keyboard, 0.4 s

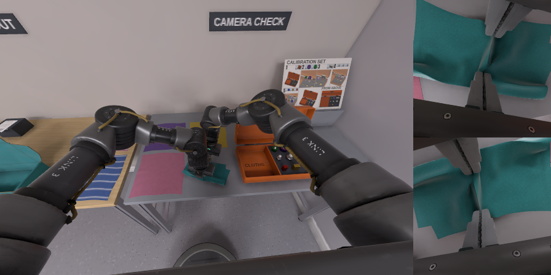R 11 633 426, -6 97 -21, -95 1 31, 2. L -15 633 352, 7 98 20, 95 -1 -32, 2. Base. Head -5 46. Camera 661, 0 72 69, 100 0 0

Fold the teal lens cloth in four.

R> d1 r14 x1 L> r14 x2
